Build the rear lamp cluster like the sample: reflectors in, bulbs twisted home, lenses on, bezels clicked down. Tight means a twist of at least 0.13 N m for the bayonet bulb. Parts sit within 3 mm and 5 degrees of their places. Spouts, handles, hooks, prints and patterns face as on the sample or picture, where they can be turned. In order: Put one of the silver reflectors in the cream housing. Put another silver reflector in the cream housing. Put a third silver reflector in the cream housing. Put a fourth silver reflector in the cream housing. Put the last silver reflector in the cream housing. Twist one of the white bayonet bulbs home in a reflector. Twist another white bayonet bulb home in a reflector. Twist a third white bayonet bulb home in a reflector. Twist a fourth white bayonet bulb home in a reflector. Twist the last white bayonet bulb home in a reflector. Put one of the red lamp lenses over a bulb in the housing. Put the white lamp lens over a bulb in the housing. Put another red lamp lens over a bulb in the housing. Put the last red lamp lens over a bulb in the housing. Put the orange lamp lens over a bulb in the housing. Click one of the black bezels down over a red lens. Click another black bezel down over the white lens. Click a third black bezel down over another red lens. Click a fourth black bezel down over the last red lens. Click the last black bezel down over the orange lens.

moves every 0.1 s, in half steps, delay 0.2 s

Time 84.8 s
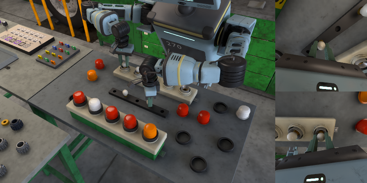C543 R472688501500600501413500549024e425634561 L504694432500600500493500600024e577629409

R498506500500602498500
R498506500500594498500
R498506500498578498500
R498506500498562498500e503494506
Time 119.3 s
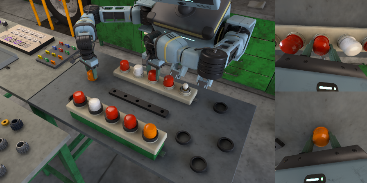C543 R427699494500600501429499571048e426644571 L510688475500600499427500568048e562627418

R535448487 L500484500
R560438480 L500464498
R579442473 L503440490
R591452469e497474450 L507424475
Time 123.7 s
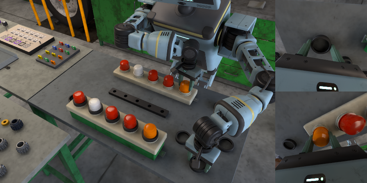C543 R549689452500600500429500570048e478631482 L548702357501600500426501567063e611643401

hold
R500500500502500500512
R500496500
R500484500
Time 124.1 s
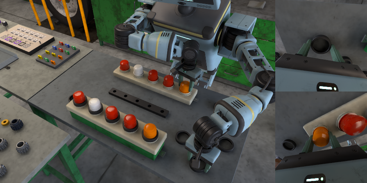C543 R549689452500600501429499570053e478631482 L548702357501600500426501567063e611643401

R500466500
R498440498
R492418497
R471412492
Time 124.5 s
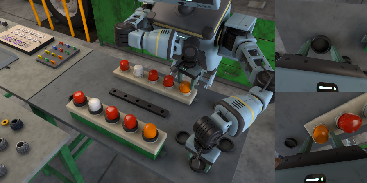C543 R549682452500600501429499570060e478627482 L548702356501600500426501567063e611643401

R447420485 L500498500
R426442478 L498484502
R412462474500498500500e450484531 L497468508
R405480471 L490450532e510470501
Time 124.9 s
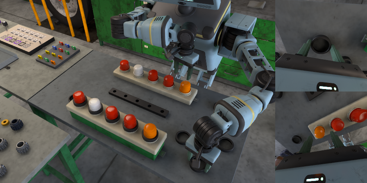C543 R538665449500600501429499570060e472620487 L548701357501600500426501567063e611642401

R403492471 L484438557
R401502471 L477440578
R401508469 L472454591
R401514467 L471462595
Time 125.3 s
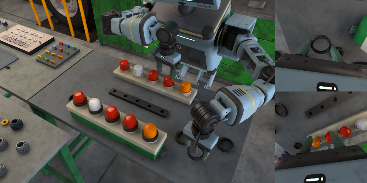C543 R517663443500600501428500569060e461620493 L545689368501600499426501567063e614636401

R403518469 L471468599
R403520471 L470474601502500502500e492480501
R403522471 L470476601
R405526471 L470478601
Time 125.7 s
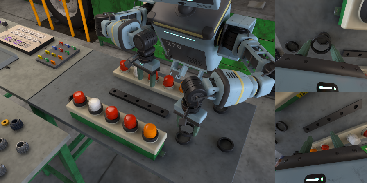C543 R496666436500600501428499569060e454625498 L538681389501600499426501567063e614633401

R405528471 L467480599
R409528472 L468484601
R416528475 L470486601
R437522481 L470488601e452482507
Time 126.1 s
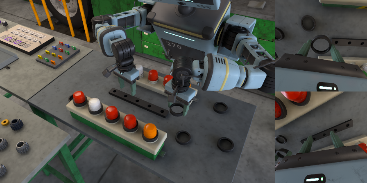C543 R475672429500600502428499569060e450629500 L531677411500600499426501567063e607630402

R460514487 L470490601e443474512
R483508494 L470490601
L468490601502498500500
L468494601
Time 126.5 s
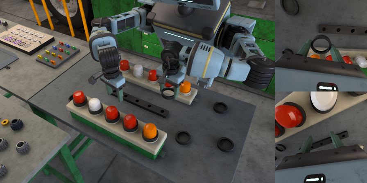C543 R465676427500600502428499569060e450631500 L524674433500600499426501567063e595625404

L470496601
L470496601
L467498599
L469504597e425484543
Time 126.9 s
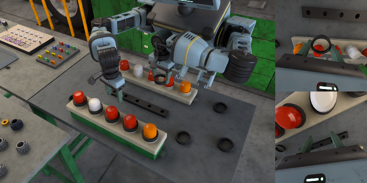C543 R465676427500600501428499569060e450631500 L516673456501600500425501566063e578622410

L472510589
R500500500 L480518559
L490524530
L497516508
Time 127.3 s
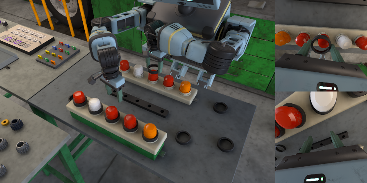C543 R465676427500600501428499569060e450631500 L510675474501600499425501566063e564621418

hold
hold
hold
hold
L502510500
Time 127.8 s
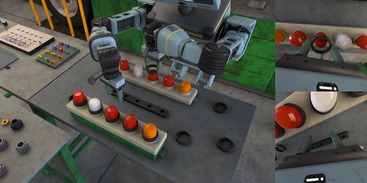C543 R465676427500600501428499569060e450631500 L510677475500600500425500566063e563622419

L502522502
L502538500
L502550500500500500490
L500544500
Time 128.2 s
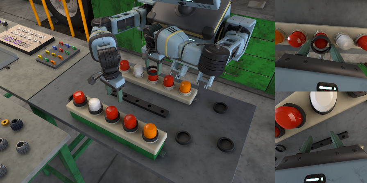C543 R465676427500600501428499569060e450631500 L510682475500600500425500566063e562624418

L500534500
L500522500
L500516500
L500512500
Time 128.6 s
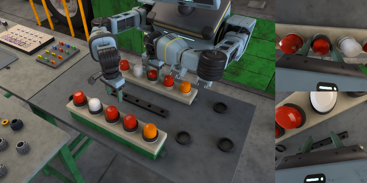C543 R465676427500600501428499569060e450631500 L510690475500600500425500566063e562629418

L500512500
L500516500
L500520500e496502503
L500526500
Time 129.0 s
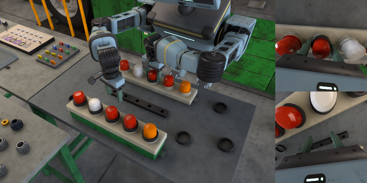C543 R465676427500600501428499569060e450631500 L510692475500600500425500566063e561630418

L502534500
hold
L502534500
hold
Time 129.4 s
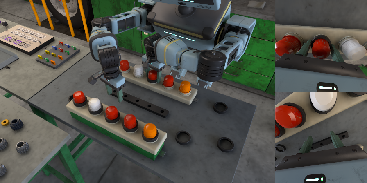C543 R465676427500600501428499569060e450631500 L510692475499600499425500566063e561629418

hold
L502518500
L502504500
L502502500
L502502500500500500510
L502502500500500498507
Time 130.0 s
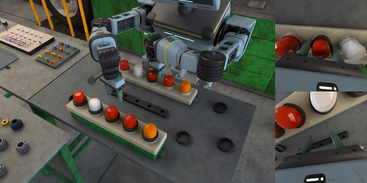C543 R465676427500600501428499569060e450631500 L510692475499600499425500566063e561629418

hold
L498500500502500500500
L498498500
L500496500
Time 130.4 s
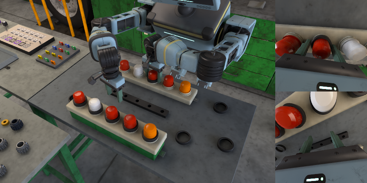C543 R465676427500600501428499569060e450631500 L510693475500600500425500566070e561630418

R502500498500500500521 L500492500
R511498492 L500482500
R526494482 L502466500
R548498465 L508440499
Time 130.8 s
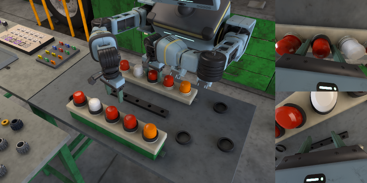C543 R466676426500600501428499569080e451631500 L510691475500600500425500566070e562629418

R568504450500498500500 L516420498
R577510445 L542430498498498500500
R575514447 L564454499
R555516460 L559484500e536482483
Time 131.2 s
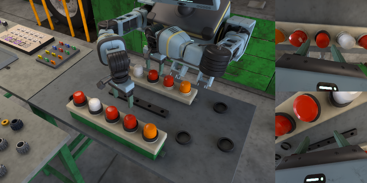C543 R479676416500600502427499569081e463631490 L515676475500600499425500566070e566621417

R533514475 L540502498e526492486
R512510488 L520508499
hold
hold
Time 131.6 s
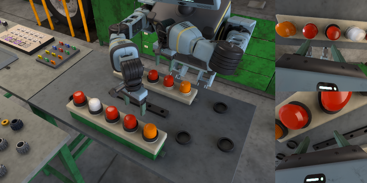C543 R488679410500600502427499569081e472632484 L524674475499600499425500566070e572619414

hold
hold
B499504502
B498510506
B497517510
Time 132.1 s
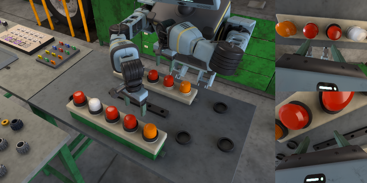C543 R488679410500600501427499569081e473632484 L525675475500600499424500565070e572619414

B496523513
B494528516
B493531518
B493533519
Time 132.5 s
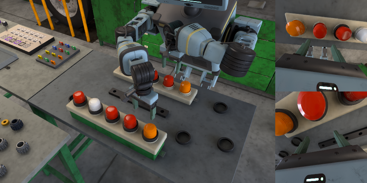C543 R502679403500600501425499566081e483632476 L536675469500600499422500563070e586619410

B493533519
R500500500 B494532518
B494529517
B495525515
